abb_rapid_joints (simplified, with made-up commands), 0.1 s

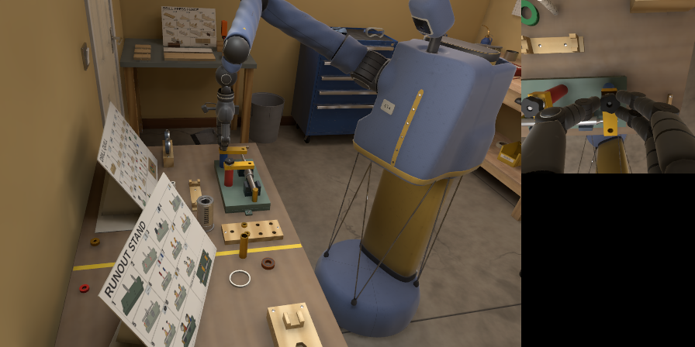R joints 127 47 -128 111 -73 19 -94, 713 -341 139, 0 0 -100, -46 -89 0, 23, tips 0 -23 176, 15 22 177, -15 23 177. Torso joints 596. Base. Camera 1402 783 845, -52 -67 -53, -82 57 8
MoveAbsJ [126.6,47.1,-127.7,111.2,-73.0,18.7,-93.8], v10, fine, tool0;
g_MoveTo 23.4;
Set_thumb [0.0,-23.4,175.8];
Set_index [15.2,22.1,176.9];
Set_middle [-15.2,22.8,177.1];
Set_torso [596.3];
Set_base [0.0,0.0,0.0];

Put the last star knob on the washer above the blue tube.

MoveAbsJ [125.0,47.8,-125.5,111.0,-74.5,17.8,-69.5], v100, fine, tool0;
g_MoveTo 8.3;
Set_thumb [0.0,-15.0,173.0];
Set_index [15.2,14.9,174.8];
Set_middle [-15.2,15.6,174.7];
Set_torso [597.4];
Set_base [-0.1,-0.1,0.0];
